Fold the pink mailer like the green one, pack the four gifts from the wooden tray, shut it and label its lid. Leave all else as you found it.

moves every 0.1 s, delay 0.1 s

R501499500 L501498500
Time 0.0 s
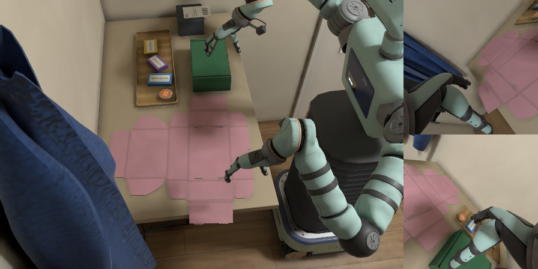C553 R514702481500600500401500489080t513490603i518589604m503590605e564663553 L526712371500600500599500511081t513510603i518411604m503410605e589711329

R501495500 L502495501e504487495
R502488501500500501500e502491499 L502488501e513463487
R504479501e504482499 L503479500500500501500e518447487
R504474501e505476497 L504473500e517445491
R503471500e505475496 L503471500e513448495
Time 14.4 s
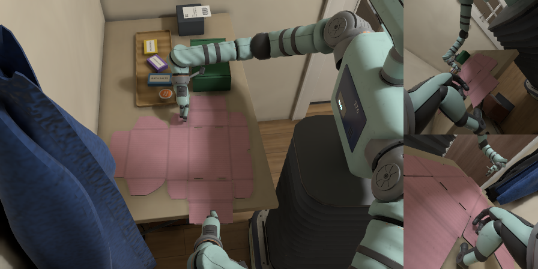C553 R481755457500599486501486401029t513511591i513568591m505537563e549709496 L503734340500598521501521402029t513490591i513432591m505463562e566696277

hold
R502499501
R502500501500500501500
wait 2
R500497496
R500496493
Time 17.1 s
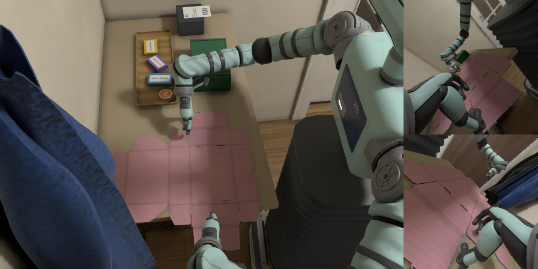C553 R487751444499599486501486401029t513511591i513568591m505537563e553712496 L503739340500598521501521402029t513490591i513432591m505463562e567698279

R526497518 L501515499500499501500
R527497518 L501515500
R527497518 L501514499
R525497517 L501513500
R515498511 L501508500
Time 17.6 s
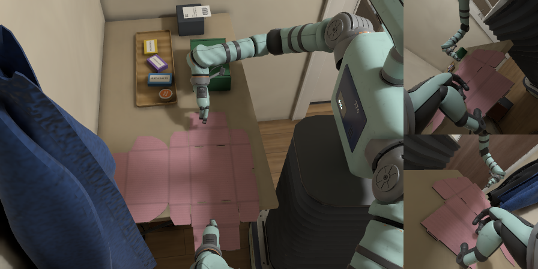C553 R501750454499599486501486401029t513511591i513568591m505537563e566712508 L503748339499598521501521402029t513490591i513432591m505463562e568703281

R505499503
hold
hold
hold
hold
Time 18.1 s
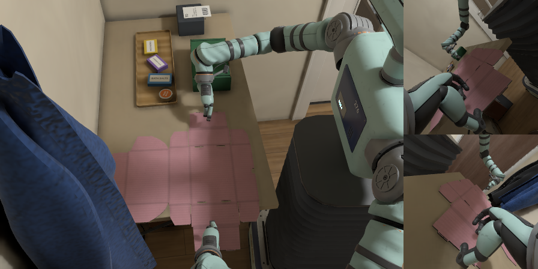C553 R502750454500599486501486401029t513511591i513568591m505537563e567712508 L503748339499598521501521402029t513490591i513432591m505463562e568703281

hold
hold
L501498500
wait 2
R500504502500499500500 L504503502499499500500
R500509504500498500500 L507508503497499500500
R500509503500497500500 L507511503497499500500
R500507500 L507510503497498499500
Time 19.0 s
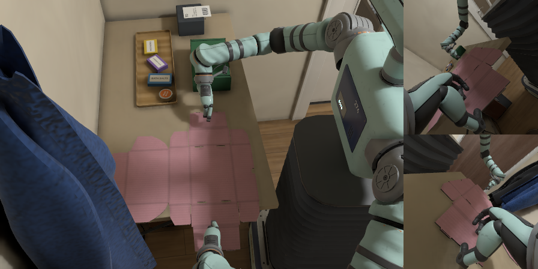C553 R501753455500599486503486401029t513511591i513568591m505537563e566713507 L505751340499598518502518402029t513490591i513432591m505463562e569704281

R500503496500499500500 L507508504497498499500
R501499493 L505506505497499500500
L503503507
R501497498 L501500508
R501492500498500500500 L501498505t499500500
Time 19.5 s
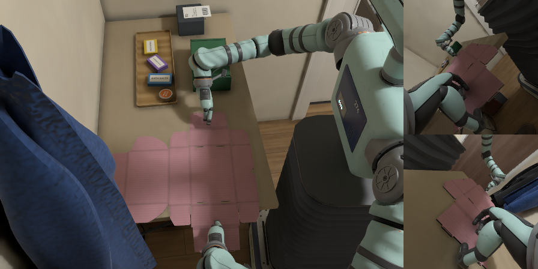C553 R501755453501599486505486401029t513510591i513568591m505537563e565713506 L507755342499599514505514401030t513490591i513432591m505463562e570706282

R501485499495500500500e499500499 L501497502501500500500t499498499
R501483497494500500500 L501491501502500500500
R501483496494500500500t499502499 L501485502504500500500
R501483494494500499500 L501483503506500501500t499497499
R502484493494500499500 L501482504506500501500
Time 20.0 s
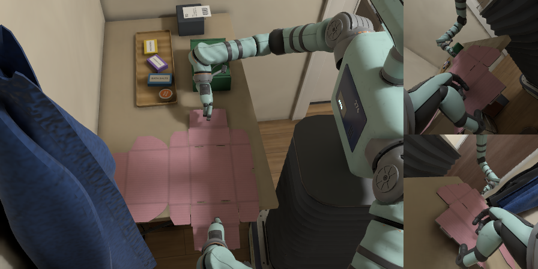C553 R501747453501597478505478403031t513509591i513568591m505537563e566712507 L507751343499598518505518402031t513491591i513432591m505463562e570704280

R502485491494500500500t499503499 L500483506506500500500t499496498
R501488492494500500500 L500484508507500500500
R500497502499500500500t500503499 L500485509507500500500t499496498
R500507512505499500500 L501487508506500500500
R500512514507499500500 L501496499500500500500
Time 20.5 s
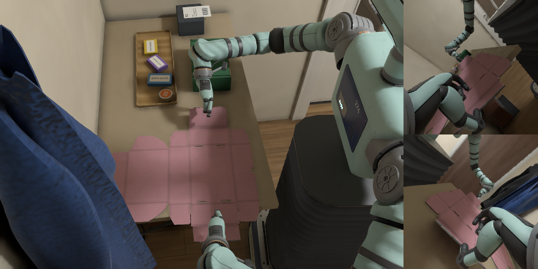C553 R501743451501596473505473404029t513511590i513568591m505537563e565711508 L507743346499596528505528404028t513489590i513432591m505463562e571704280

R501514511506500500500 L501506489495500500500
R501517507505500501500t500499500 L502511486493500500500t501502500
R501519504504500501500 L502514488493500500500t501503501
R501513500 L502517492495500500500
R501506497t500499500 L501518496497500500500
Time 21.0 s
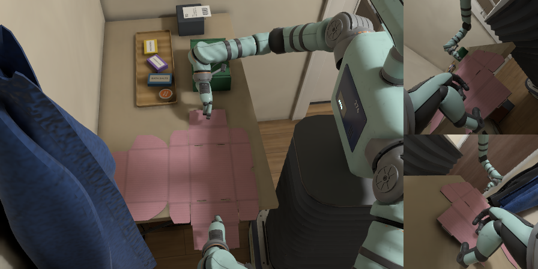C553 R501753456501598482505482402028t513512590i513568591m505537563e566713507 L507748341499598520505520402028t513489590i513432591m505463562e571704279

R501499491497500500500 L501513500498500500500
R502493485494500500500 L501506504499500500500
R502489484494500500500 L500499510503500500500
R502486486494500500500 L500493515506500500500
R502484487494500500500 L500489515506500501500
